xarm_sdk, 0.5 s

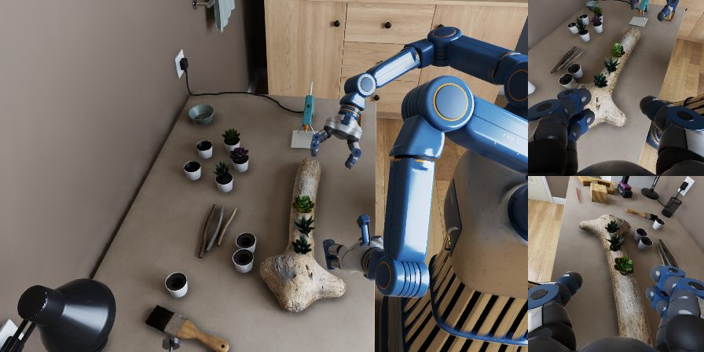R 513 -90 191, 27 79 -55, 96 -20 18, 80, tips 0 -52 116, 15 50 117, -15 51 118. L 454 249 221, 40 -69 -60, -88 -48 -3, 56, tips 0 40 116, 16 -38 117, -15 -39 117. Camera 495 864 1027, 16 -70 -69, -98 -18 -5
right.set_servo_cartesian([512.9, -90.2, 191.3, 161.8, -54.7, 93.2])
right.set_gripper_position(591)
right.move_thumb(0.0, -52.0, 115.7)
right.move_index(15.2, 50.0, 117.3)
right.move_middle(-15.4, 50.7, 117.5)
left.set_servo_cartesian([454.1, 248.7, 221.0, -176.7, -53.0, -64.2])
left.set_gripper_position(417)
left.move_thumb(0.0, 40.3, 115.7)
left.move_index(15.8, -38.2, 117.1)
left.move_middle(-15.3, -38.8, 117.3)

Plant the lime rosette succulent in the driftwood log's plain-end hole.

right.set_servo_cartesian([486.4, -119.1, 208.9, 162.0, -54.9, 93.4])
right.set_gripper_position(593)
right.move_thumb(0.0, -52.0, 115.4)
right.move_index(15.2, 50.4, 117.2)
right.move_middle(-15.5, 50.6, 117.6)
left.set_servo_cartesian([454.3, 248.9, 220.9, -176.7, -53.0, -64.2])
left.set_gripper_position(421)
left.move_thumb(0.0, 41.1, 115.9)
left.move_index(15.2, -38.2, 116.6)
left.move_middle(-15.2, -38.7, 117.3)
